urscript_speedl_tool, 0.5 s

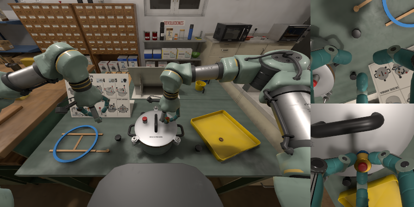R 63 416 337, 0 100 -1, 63 1 78, 19, tips 0 -18 145, 16 9 146, -15 8 145. L -247 348 299, 0 100 0, -100 0 0, 34, tips 0 25 133, 22 -12 133, -22 -13 133. Base. Head 0 42. Camera 577, 0 68 74, 100 0 0

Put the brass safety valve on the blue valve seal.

speedl(in_tool([0.001, -0.004, 0.001, -0.01, 0.00, 2.00]), a=5) # right
rq_move(247) # right
set_thumb([0.000, 0.000, 0.000]) # right
set_index([-0.001, -0.001, -0.002]) # right
set_middle([-0.001, 0.002, 0.001]) # right
speedl(in_tool([0.000, 0.000, 0.000, 0.00, 0.00, 0.00]), a=5) # left
rq_move(192) # left
set_thumb([0.000, 0.000, 0.000]) # left
set_index([0.000, 0.000, 0.000]) # left
set_middle([0.000, 0.000, 0.000]) # left
set_base([0.000, 0.000, 0.000])
set_head([0.00, 0.00])
